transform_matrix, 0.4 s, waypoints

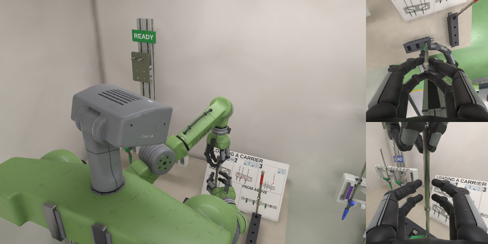R 607 -88 322, 85 53 1, 53 -85 1, 18, tips 18 -17 146, 18 17 147, -18 17 147, -18 -17 147. L 591 -83 410, 0 0 -100, -27 -96 0, 5, tips 19 9 146, 18 -12 147, -18 -5 145, -18 5 145. Base. Camera -279 -293 1056, 82 34 -46, 40 -92 2
right matrix: -0.015 0.530 0.848 0.607 0.001 -0.848 0.530 -0.088 1.000 0.009 0.012 0.322; gripper: 0.018; thumb: 0.018 -0.017 0.146; index: 0.018 0.017 0.147; middle: -0.018 0.017 0.147; ring: -0.018 -0.017 0.147
left matrix: 0.964 -0.265 0.001 0.591 -0.265 -0.964 0.003 -0.083 0.000 -0.003 -1.000 0.410; gripper: 0.005; thumb: 0.019 0.009 0.146; index: 0.018 -0.012 0.147; middle: -0.018 -0.005 0.145; ring: -0.018 0.005 0.145
base: 0.000 0.000 0.000

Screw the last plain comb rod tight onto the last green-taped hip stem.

right matrix: -0.006 0.522 0.853 0.607 0.000 -0.853 0.522 -0.088 1.000 0.003 0.006 0.323; gripper: 0.019; index: 0.018 0.018 0.147; middle: -0.018 0.018 0.147
left matrix: 0.891 -0.453 -0.005 0.593 -0.453 -0.891 0.000 -0.080 -0.004 0.003 -1.000 0.409; gripper: 0.000; thumb: 0.019 -0.003 0.141; index: 0.018 0.005 0.139; middle: -0.018 0.009 0.138; ring: -0.018 -0.009 0.138
